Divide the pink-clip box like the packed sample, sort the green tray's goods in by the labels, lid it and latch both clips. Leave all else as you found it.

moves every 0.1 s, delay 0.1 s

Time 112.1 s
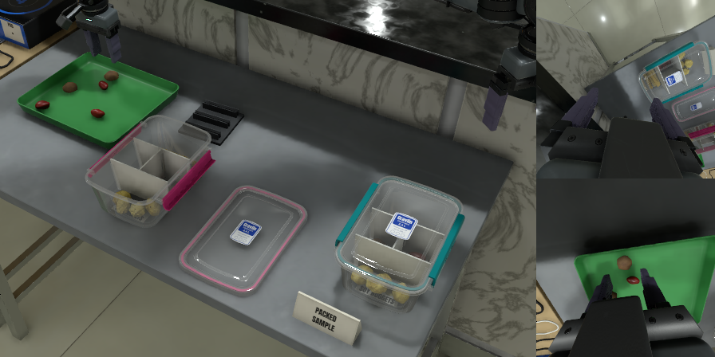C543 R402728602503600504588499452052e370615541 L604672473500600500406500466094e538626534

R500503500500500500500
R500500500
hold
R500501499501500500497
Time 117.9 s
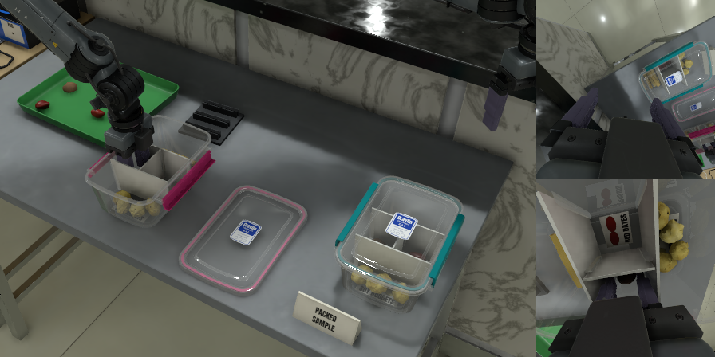C543 R432739510500600500452500412038e370620527 L604672473500600500406500466094e538626534

R499468500
R499458501
R495455507
R489460516500500500505
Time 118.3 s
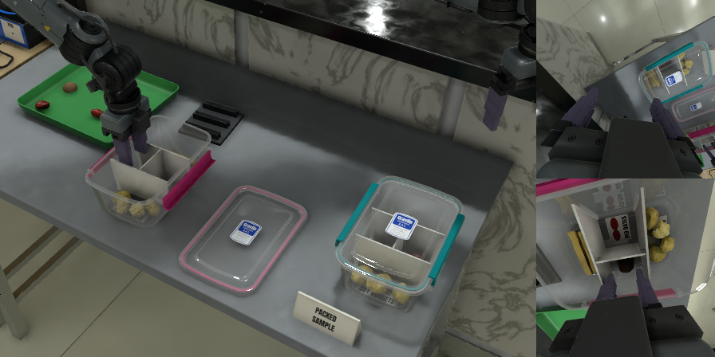C543 R432725510500600500452500412038e362616528 L604672473500600500406500466094e538626534

R479476532e473482496
R471493545500500500509
R466501551
R466502552500500500503
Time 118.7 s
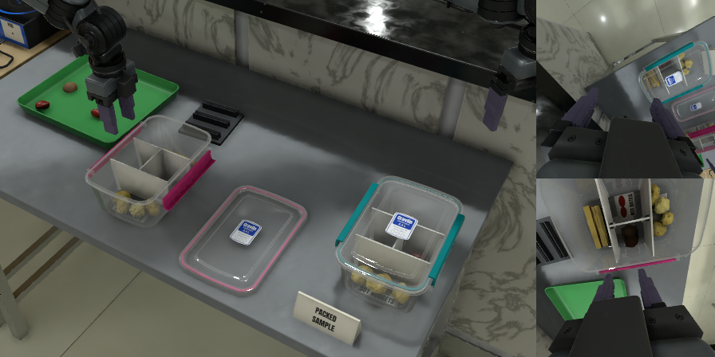C543 R423714523500600501452501412047e350608528 L604672473500600500406500466094e538626534

R466503551
R467504551
R467505551
R467506550
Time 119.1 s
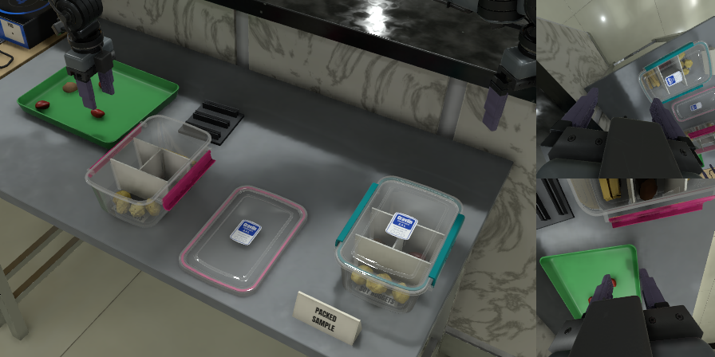C543 R408715545500600501452501412050e345600533 L604672473500600500406500466094e538626534

R467507550
R467507550e503494515
R467508551e507497516
R468510549e510499519
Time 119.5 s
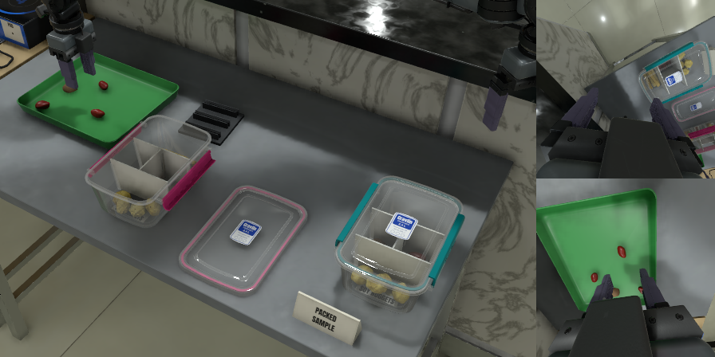C543 R394718567500600500452500412050e345596540 L604672473500600500406500466094e538626534

R470514546e515503521
R474519539e520507519
R484520524
R494518509500500501500
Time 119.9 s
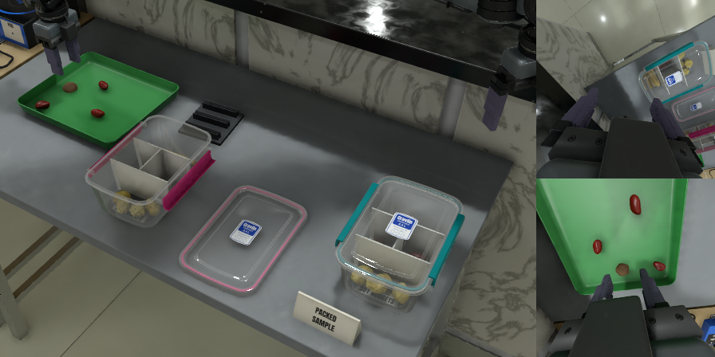C543 R380725587501600500452500412050e351597548 L604672473500600500406500466094e538626534

R499511501
R500504500
hold
hold
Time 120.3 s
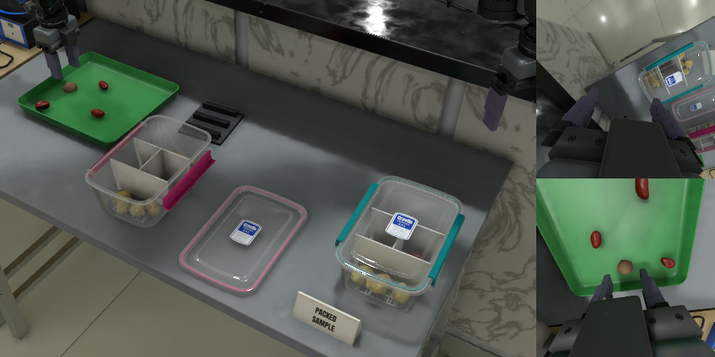C543 R379730590500600500452500412050e356600550 L604672473500600500406500466094e538626534

R499507501500500500497
R499515502
R500521502
R500524502500500500497
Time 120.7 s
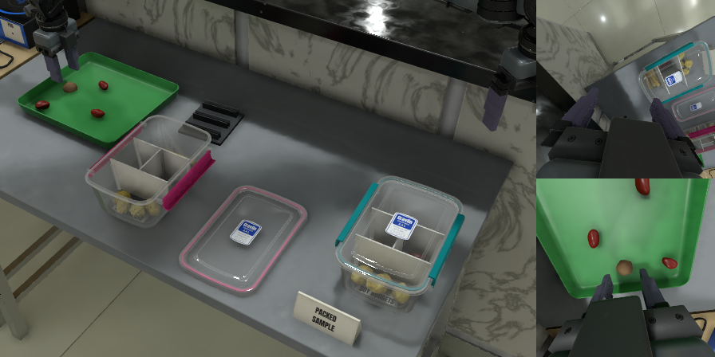C543 R378733590500600500452500412047e359602551 L604672473500600500406500466094e538626534

R500522501
R500516500501500500497
R499508500
R499503500500500500497
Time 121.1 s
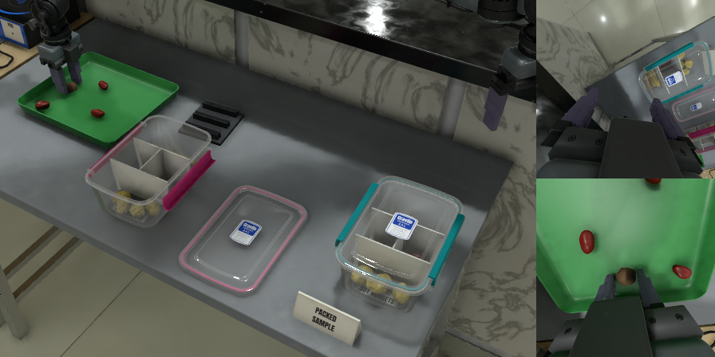C543 R378742591500600500452500412041e369608552 L604672473500600500406500466094e538626534

hold
R501500500500500500497
hold
R500500500500500500497
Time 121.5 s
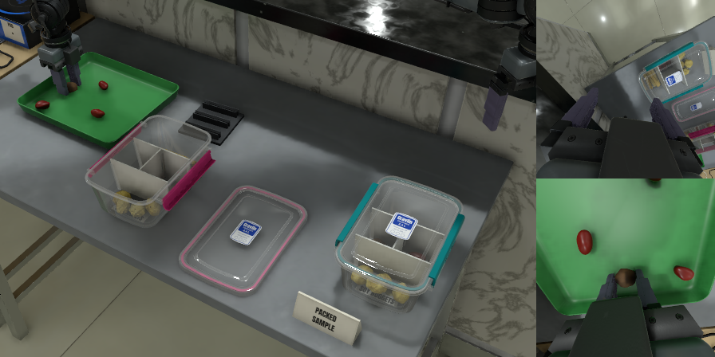C543 R378743591500600500452500412036e370609552 L604672473500600500406500466094e538626534

hold
hold
R500500500500500500497
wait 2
R500491500
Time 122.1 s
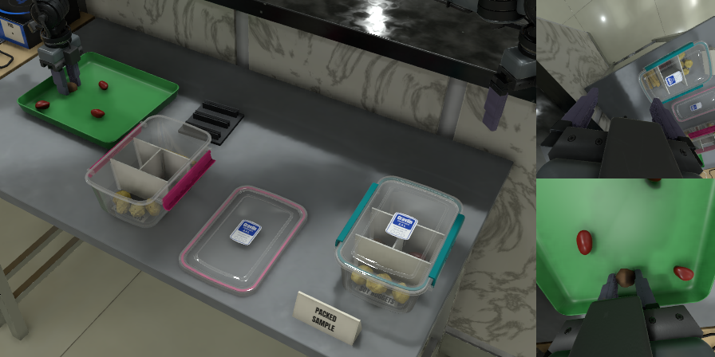C543 R378743591500600500452500412033e370609552 L604672473500600500406500466094e538626534

R500481500
R500467498
R504457493
R512458481e461478484
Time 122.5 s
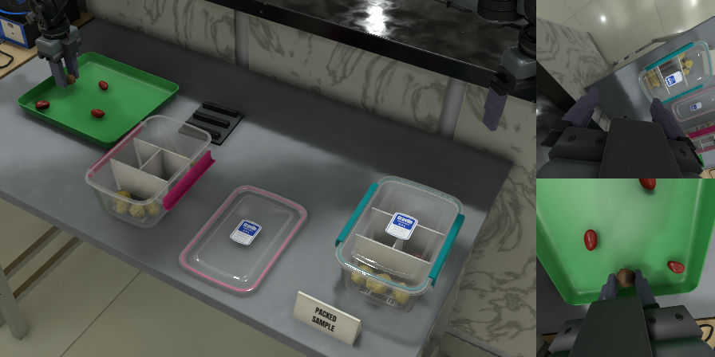C543 R379735590500600500452500412033e360603551 L604672473500600500406500466094e538626534

R522467467e470487479
R531479456
R533486453
R534490451
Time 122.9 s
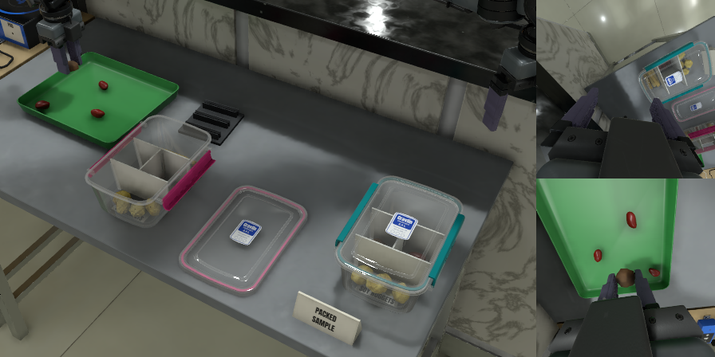C543 R387720578500600500452500412033e346596543 L604672473500600500406500466094e538626534

R534491450
R534492450
R535493451
R534494451e506514484
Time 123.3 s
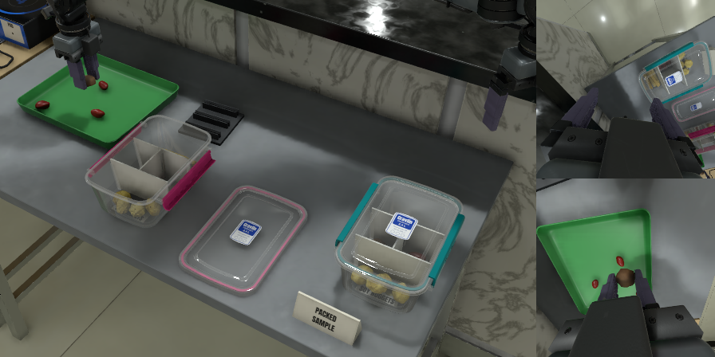C543 R402715556500600500452500412033e344598536 L604672473500600500406500466094e538626534

R534495451500499500500
R534496450
R534497452
R534498452
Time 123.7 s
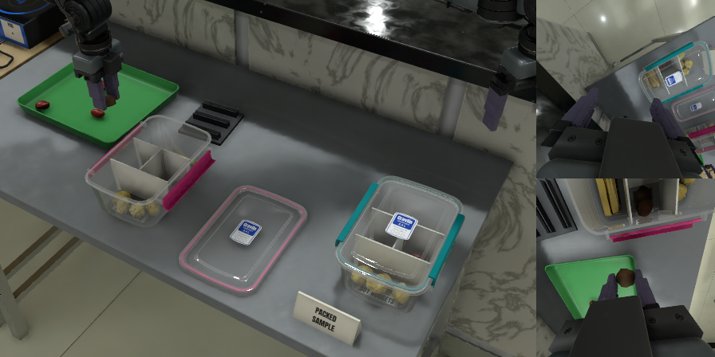C543 R418713535500600500453500412033e348604530 L604672473500600500406500466094e538626534

R534499451
R532505455
R527513461
R516525477
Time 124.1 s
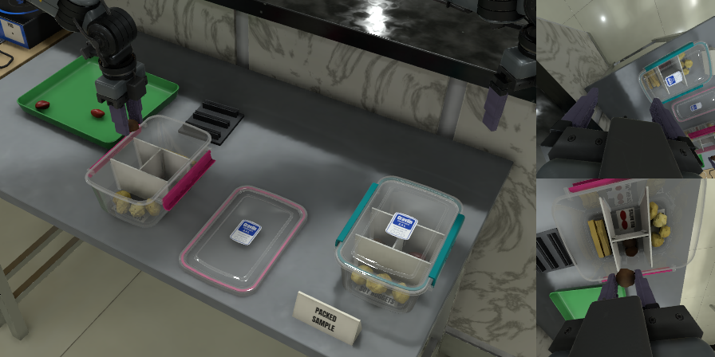C543 R432713514500600500453500412033e356612527 L604672473500600500406500466094e538626534

R506534492
R500537500
R499533500
R500525500
